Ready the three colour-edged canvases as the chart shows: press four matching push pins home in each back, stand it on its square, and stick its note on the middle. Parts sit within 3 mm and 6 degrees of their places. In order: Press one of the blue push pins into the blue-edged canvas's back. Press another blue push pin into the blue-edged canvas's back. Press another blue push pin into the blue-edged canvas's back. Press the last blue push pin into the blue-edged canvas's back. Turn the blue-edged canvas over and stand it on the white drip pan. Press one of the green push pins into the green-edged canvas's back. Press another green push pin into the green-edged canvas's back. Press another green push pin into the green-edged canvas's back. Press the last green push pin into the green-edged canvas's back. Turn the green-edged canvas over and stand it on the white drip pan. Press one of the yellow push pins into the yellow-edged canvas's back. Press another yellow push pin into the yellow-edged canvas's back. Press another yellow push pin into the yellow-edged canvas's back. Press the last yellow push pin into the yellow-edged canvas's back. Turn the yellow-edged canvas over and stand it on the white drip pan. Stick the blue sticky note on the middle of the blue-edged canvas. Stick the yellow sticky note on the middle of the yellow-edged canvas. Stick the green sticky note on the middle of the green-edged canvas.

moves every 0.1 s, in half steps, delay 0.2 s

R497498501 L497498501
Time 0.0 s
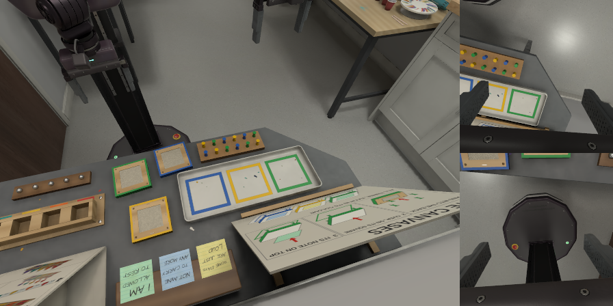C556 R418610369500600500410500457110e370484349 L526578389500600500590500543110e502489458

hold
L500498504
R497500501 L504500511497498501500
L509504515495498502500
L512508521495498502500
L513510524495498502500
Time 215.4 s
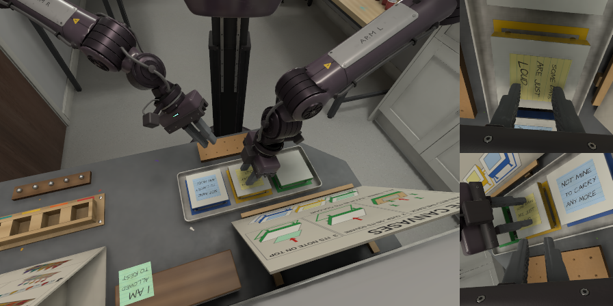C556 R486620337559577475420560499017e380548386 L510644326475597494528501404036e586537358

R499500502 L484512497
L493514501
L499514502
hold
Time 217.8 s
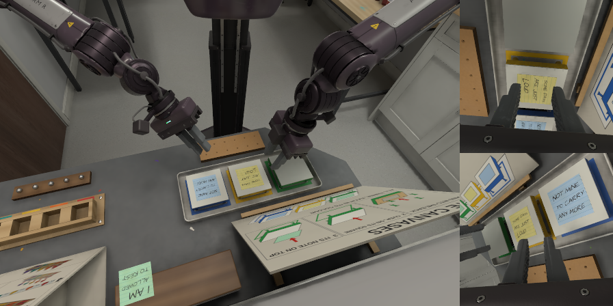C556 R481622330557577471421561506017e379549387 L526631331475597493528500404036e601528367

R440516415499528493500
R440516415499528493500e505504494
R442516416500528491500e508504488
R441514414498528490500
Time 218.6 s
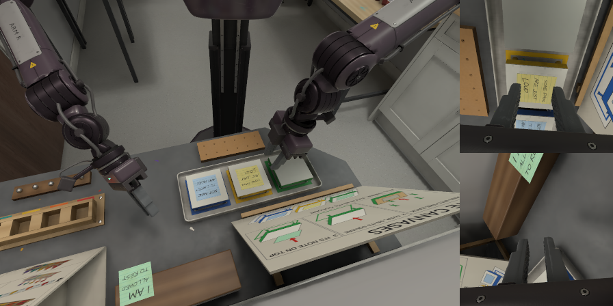C556 R454630292549569447439571536017e380552387 L525631331475597493528500404036e601528367

R446512425498524490500
R459508442497518492500e523510473
R473506463496512494500e517508481
R488500483497508497500
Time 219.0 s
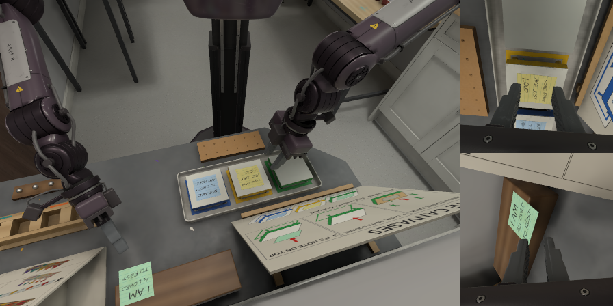C556 R441633274544565438453576545017e384557383 L525631331475597493528500404036e601528367

hold
R502496501
hold
R504500500
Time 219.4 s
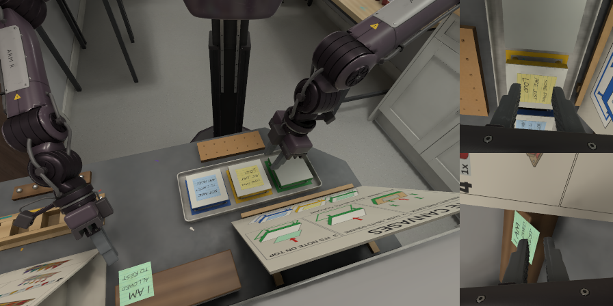C556 R438634271543563435457577547017e385557381 L525631331475597493528500404036e601528367

R510510492
R517518481
R518520480
R515518482
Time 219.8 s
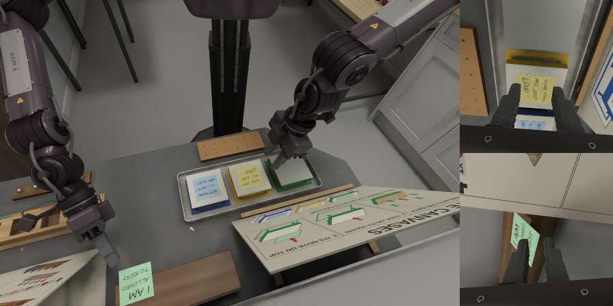C556 R439636269543563435457577546017e387558380 L525631331475597493528500404036e601528367

R512510488
R510500492
R507492494
R505486498
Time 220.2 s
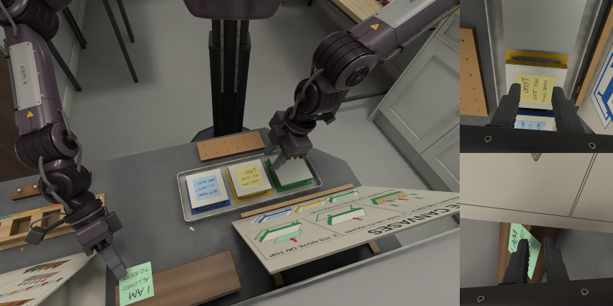C556 R442639265543563436457577547017e392561376 L526631331475597493528500404036e601528367

R506482501
R506484501
hold
hold
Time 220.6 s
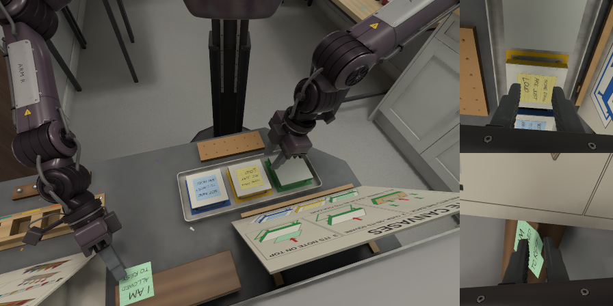C556 R443637264543563435457577547017e392561375 L525631331475597493528500404036e601528367

R501498503500502500483
hold
hold
hold
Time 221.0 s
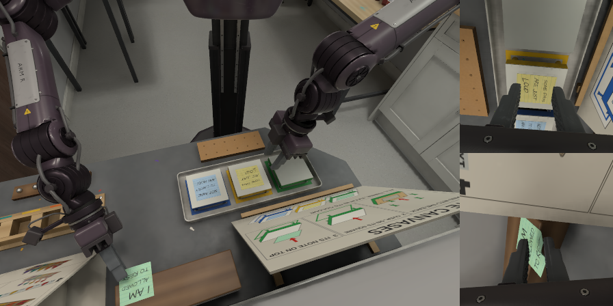C556 R444636264542563435457577547017e392560375 L526631331475597493528500404036e601528367

hold
hold
hold
hold
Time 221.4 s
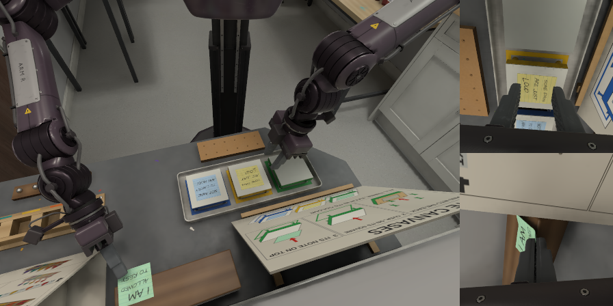C556 R444636264543563435457577547000e392560375 L526631331475597493528500404036e601528367

R499498502499498502500
R501496503496498509500
R503494503490498517500
R502490505485496524500
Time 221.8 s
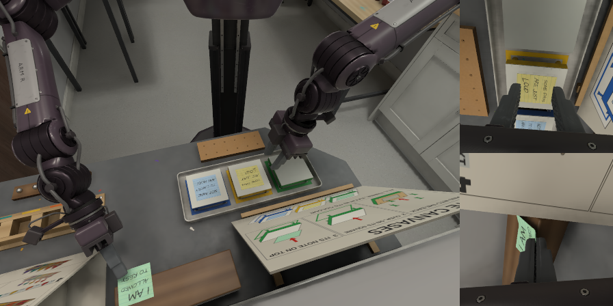C556 R444636264542563435456577546000e392560375 L526631331475597493528500404036e601528367

R504490506482494529500
R504490506481494531500e501490494
R506490507482492529500
R506488507481490527500
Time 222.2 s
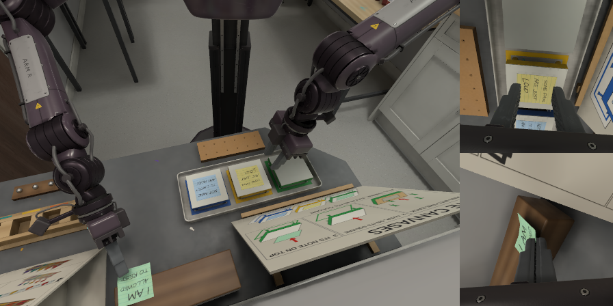C556 R444635265531563428440571536000e391559376 L526631331475597493528500404036e601528367

R506490507479486521500
R505490504477480512500
R505488504475476506500
R505488504474474504500
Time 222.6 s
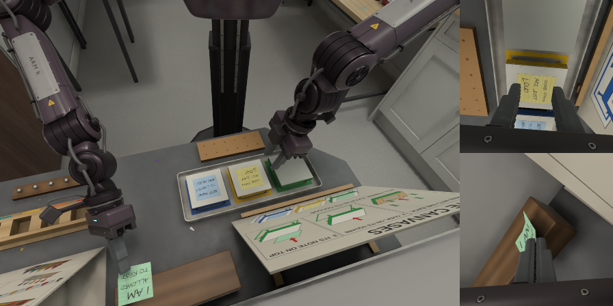C556 R445633266527556422425563520000e390558377 L526631331475597493528500404036e601528367

R506484505475474502500
R506472507478476501500
R508458506481478498500
R509452504486482498500e494484499
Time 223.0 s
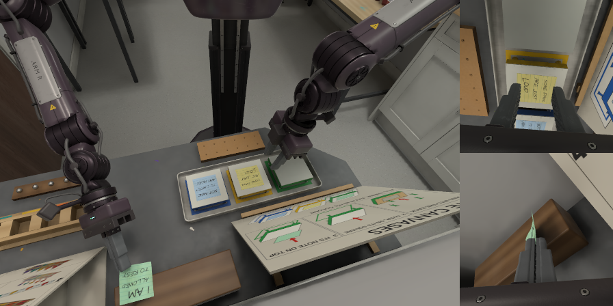C556 R446630266541543419422562493000e388559379 L525631331475597493528500404036e601528367

R507456503490488498500
R505474502495494498500
hold
R501498503
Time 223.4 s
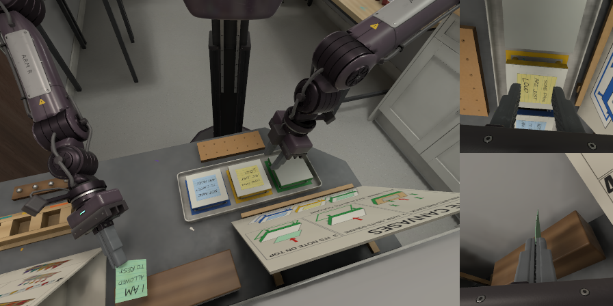C556 R448621266551534421424561478000e386556381 L525631331475597493528500404036e601528367

hold
R504498506 L505500504500500500540
R513494526 L526500510500500500540
R524492548 L550498516500500500540
